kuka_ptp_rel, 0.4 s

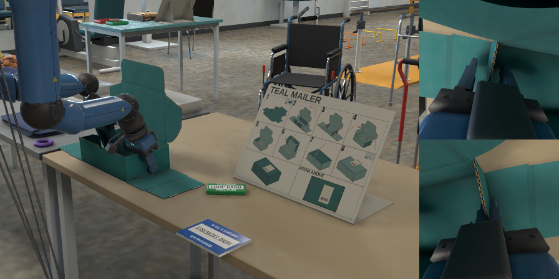R joints -19 -9 93 -8 -63 21, 443 -120 22, 39 0 -92, 0 -100 0, 6. L joints -17 -6 94 -6 -69 18, 458 125 36, 34 0 -94, 0 -100 0, 48. Torso joints 795. Base. Camera -512 -1417 639, 64 70 -31, 74 -68 0

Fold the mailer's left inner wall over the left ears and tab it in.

R: GRIP(0.0)
L: PTP_REL {A1 0.55, A2 0.52, A3 8.94, A4 1.59, A5 -13.87, A6 -2.10}
